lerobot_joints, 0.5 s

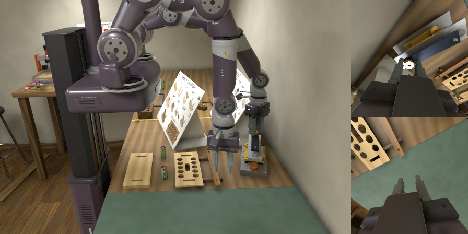R joints 2 31 58 89 4 1 -82, 348 -200 991, 0 0 -100, 97 -25 0, 33. L joints -12 66 25 56 0 33 -45, 534 91 978, 0 0 -100, -84 -55 0, 32. Torso joints 957. Base. Camera 213 -952 1488, -1 92 -39, 100 0 -3
{"right_j1.pos": 2.3, "right_j2.pos": 31.2, "right_j3.pos": 57.6, "right_j4.pos": 89.3, "right_j5.pos": 3.8, "right_j6.pos": 1.4, "right_j7.pos": -81.5, "right_grip.pos": 35, "left_j1.pos": -11.8, "left_j2.pos": 65.9, "left_j3.pos": 24.6, "left_j4.pos": 56.1, "left_j5.pos": -0.4, "left_j6.pos": 33.3, "left_j7.pos": -44.7, "left_grip.pos": 35, "t1.pos": 957.3, "forward.pos": 0.0, "left.pos": 0.0, "turn_left.pos": 0.0}

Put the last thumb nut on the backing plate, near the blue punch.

{"right_j1.pos": 2.3, "right_j2.pos": 31.1, "right_j3.pos": 57.7, "right_j4.pos": 89.4, "right_j5.pos": 3.8, "right_j6.pos": 1.3, "right_j7.pos": -81.6, "right_grip.pos": 35, "left_j1.pos": -11.5, "left_j2.pos": 58.9, "left_j3.pos": 25.9, "left_j4.pos": 61.2, "left_j5.pos": -0.5, "left_j6.pos": 33.9, "left_j7.pos": -44.3, "left_grip.pos": 35, "t1.pos": 957.5, "forward.pos": 0.0, "left.pos": -0.1, "turn_left.pos": 0.0}
